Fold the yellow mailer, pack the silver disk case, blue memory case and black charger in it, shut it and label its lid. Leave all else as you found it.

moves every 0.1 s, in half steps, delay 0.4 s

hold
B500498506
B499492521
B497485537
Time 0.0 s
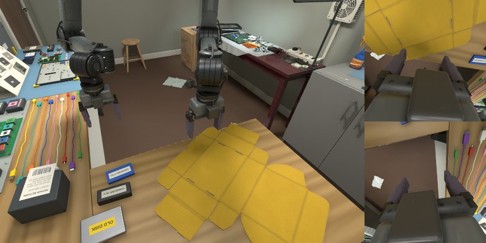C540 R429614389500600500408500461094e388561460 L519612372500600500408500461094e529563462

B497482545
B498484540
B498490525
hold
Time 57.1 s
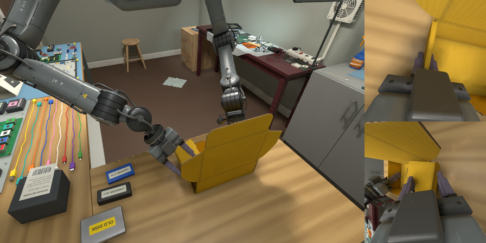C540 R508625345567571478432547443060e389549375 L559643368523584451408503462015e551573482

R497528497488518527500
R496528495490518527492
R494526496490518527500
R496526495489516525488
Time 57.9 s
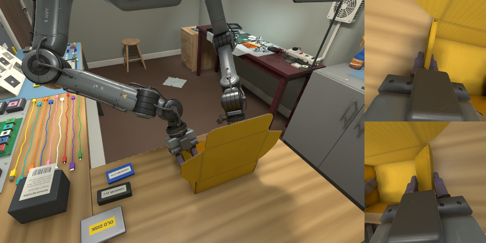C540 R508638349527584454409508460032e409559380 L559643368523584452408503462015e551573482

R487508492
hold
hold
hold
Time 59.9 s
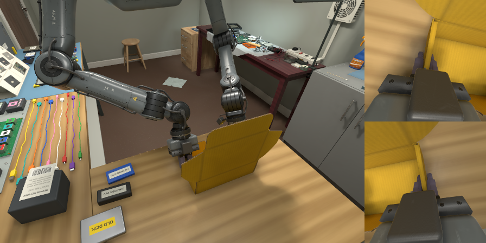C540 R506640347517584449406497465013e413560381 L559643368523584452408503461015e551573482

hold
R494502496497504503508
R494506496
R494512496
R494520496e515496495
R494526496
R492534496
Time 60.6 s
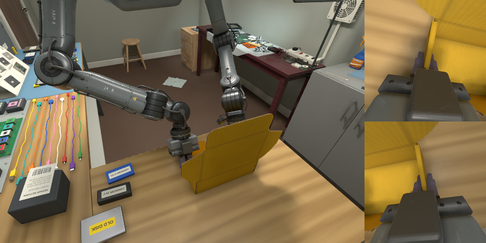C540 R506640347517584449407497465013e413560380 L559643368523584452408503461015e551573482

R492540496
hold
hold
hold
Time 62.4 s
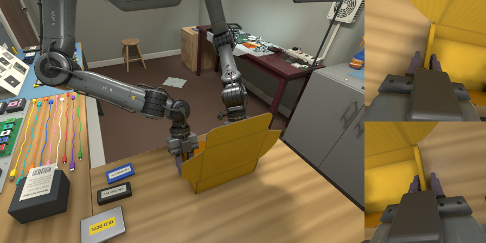C540 R505636348515587452406497465036e413561381 L559636369522585453408503462036e551574484

R436492480500536500500e479516532 L518480498478524484500
R431496477500536500505e476512527 L521480499478524484504
R429498478500536500500 L523478500479526488500
R429498478500536500505 L527478499478530493505
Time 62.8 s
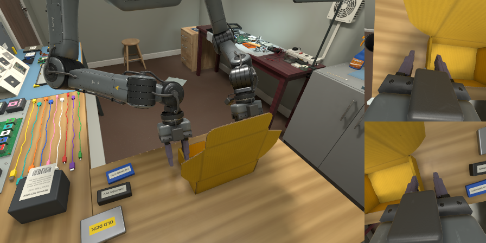C540 R496622347511591459403500475047e409568392 L562621370519582446404503471057e552574489

R429500478500536500500 L530478500478530493500
R432500479500536500505 L532478502479530494504
R432498479498536501500 L530478500478530499500
R432498479499534503506 L530476502480528503505
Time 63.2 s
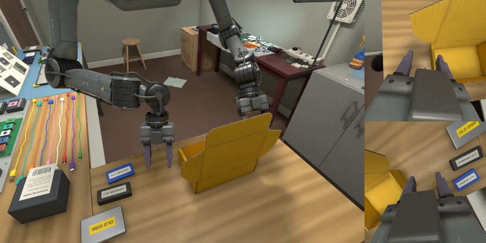C540 R481621342500591458400501502057e404571399 L567616370514570430401510490066e561570498

R429498478501534502500 L531476504480526511500
R432498479500534500505 L533474504481524519505
R433498478500536500500 L531474504484524522500
R433498478498536501505 L529474505486522522500
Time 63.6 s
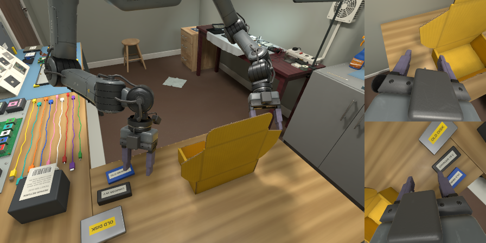C540 R463620336486591460405500533068e399573407 L575610370496555417402512513075e570565504

R444502473498534501500 L518484502490514514500
R455508467500534500505 L507494502
R472514457500536500500
R489520449501536502506
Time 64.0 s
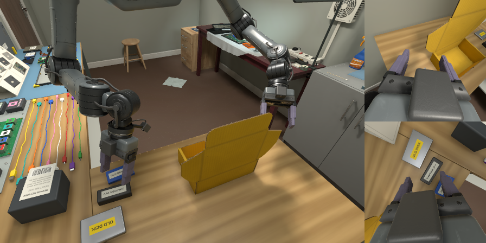C540 R448620332476591465418501557078e397574410 L582604371473542414405500530080e577560502

R501522442500534500500
R508526442498534501505
R510528442498534501500 L498502501
R510524444500532500500
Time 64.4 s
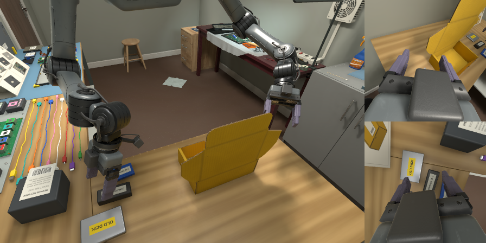C540 R441623322467591474437500577089e401572403 L583603372470540413405498532080e578559501

R507514466500520500500
hold
hold
hold
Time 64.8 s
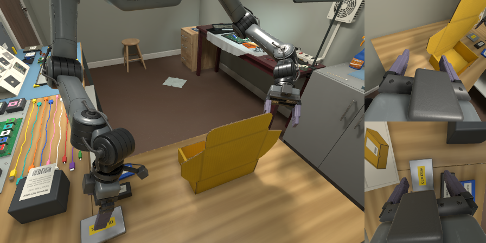C540 R443629309461591483459500591094e411566389 L582603372470540413405498532080e577559501

hold
hold
L501500497
L501498497
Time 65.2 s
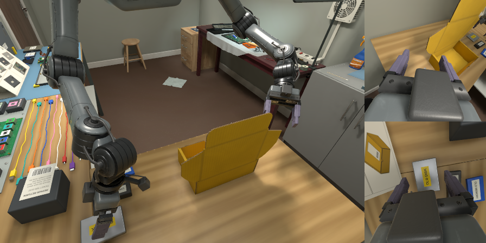C540 R443629308461591484462500592094e412566388 L582603372470540413405498532080e577559501

hold
hold
hold
R499542498
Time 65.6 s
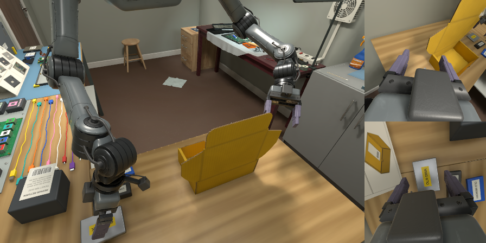C540 R443629308461591484461500592094e412566388 L583603371470540413405498532080e578559501

R499580498e510488480
R500570500e511488482
R500544500
R501522502
hold
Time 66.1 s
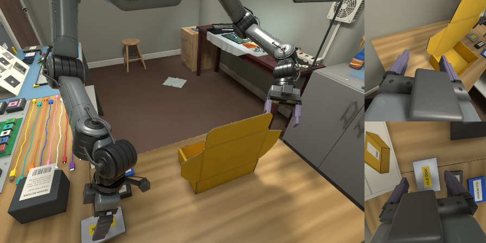C540 R443633308461591484461500592094e412565387 L583603371470540413405498532080e578559501

R500500500
R499500498499500498495
hold
hold
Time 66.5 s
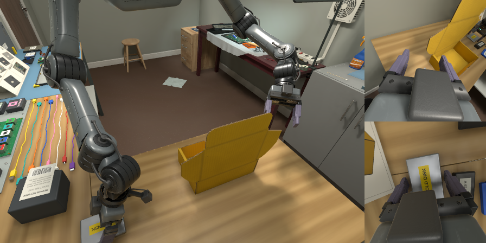C540 R443644308461590484461500592094e415564385 L583603371470540413405499532080e578559501

hold
hold
R500500500501500502495
hold
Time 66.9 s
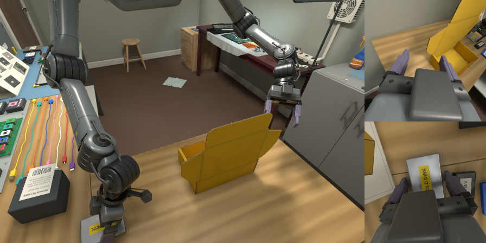C540 R443644308461591483462501592094e414564385 L583603371470540413405498532080e578559501

R502500499500500500495
R500500500
hold
R501492502
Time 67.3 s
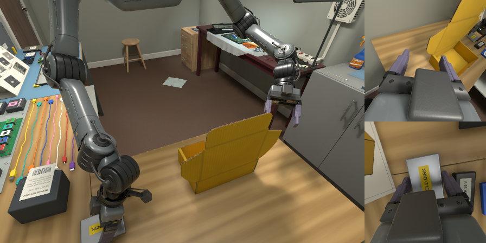C540 R443644308461590484461500592084e415563385 L583603371470540413405498532080e578559501

R501454504
R499418509500498500500
R495418527502486499500
R492436549502474499500
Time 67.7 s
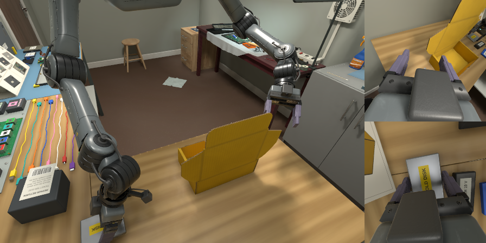C540 R443644308461590484461500592084e415563385 L583603371470540413405498532080e578559501

R491454566501468502500
R495464572499466503500
R508472565500464500500
R524478557502462499500
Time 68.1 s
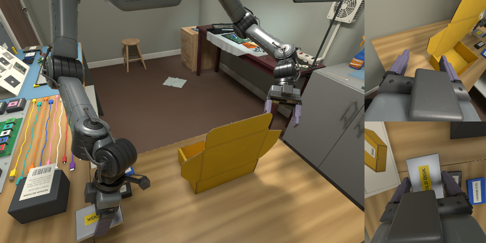C540 R443629312463591481455500589084e407569394 L583603371470540413405499532080e578559501

R548486549501462502500
R567494541501464502500
R578498530500464500500e520502495
R586498528499464498500e527500486
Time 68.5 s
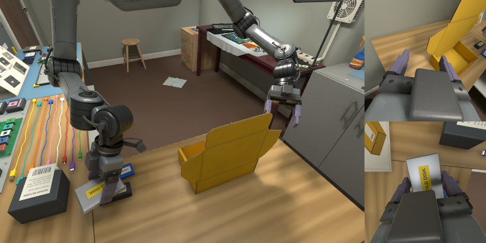C540 R443621326468591472435501576084e401573406 L583603372470540413405498532080e578559501

R589498526502464499500e526498483
R588500527502464499500e527496480
R588500527500464500500e528496478
R588500527500464500500e530494475
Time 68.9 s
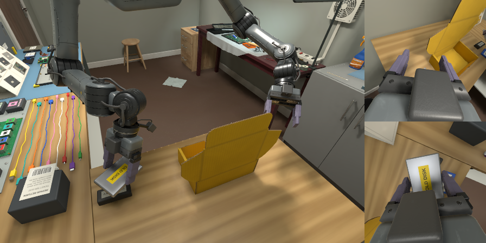C540 R456620335477590464416500554084e401574408 L583603371470540413405498532080e578559501

R588500527502464499500e534494476
R590498528502462499500e536492475
R590498528499462498500e539490472
R588500529499464498500e540486469
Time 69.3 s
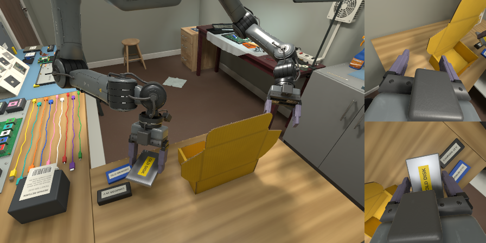C540 R479619342489590459403500525084e409573402 L583603371470540413405498532080e578559501

R586500528500464500500
R588498529502464499500
R589498531502464499500
R582498529500466500500
